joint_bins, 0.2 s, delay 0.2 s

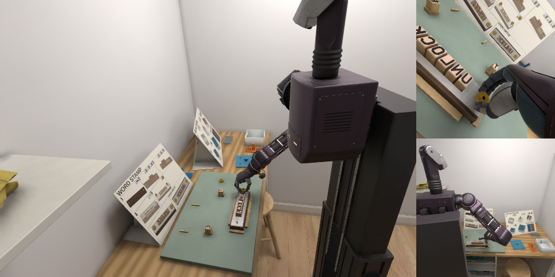R joints -40 40 -5 106 -1 -30 47, 242 -314 66, -1 1 -100, 99 -15 -1, 17, tips 13 25 104, 20 53 105, 6 55 105, -8 36 47, -19 35 43. Torso joints 889. Base. Camera 324 617 835, 6 -89 -45, -99 -1 -11

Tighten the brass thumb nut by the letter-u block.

147 99 132 128 91 73 183 7 128 128 128 128 128 128 128 128 128 128 128 128 128 128 128 128 128 128 128
